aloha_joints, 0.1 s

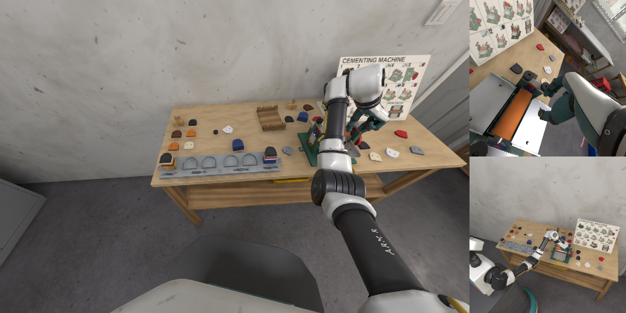R joints 60 3 63 -35 -103 60, 626 -352 161, 0 0 -100, 26 -96 0, 33, tips 15 21 125, 21 66 123, 6 72 125, -10 40 66, -22 39 59. Torso joints 288. Base. Camera 106 11 578, 59 13 -80, 19 -98 -2
[1.039, 0.044, 1.097, -0.604, -1.790, 1.056, 0.35, 0.015, 0.021, 0.125, 0.021, 0.066, 0.123, 0.006, 0.072, 0.125, -0.010, 0.040, 0.066, -0.022, 0.039, 0.059, 0.288, 0.000, 0.000, 0.000]

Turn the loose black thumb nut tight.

[1.119, 0.035, 0.930, -0.600, -1.715, 1.105, 0.36, 0.015, 0.021, 0.125, 0.023, 0.069, 0.125, 0.006, 0.072, 0.125, -0.010, 0.040, 0.066, -0.021, 0.039, 0.059, 0.288, 0.000, 0.000, 0.001]
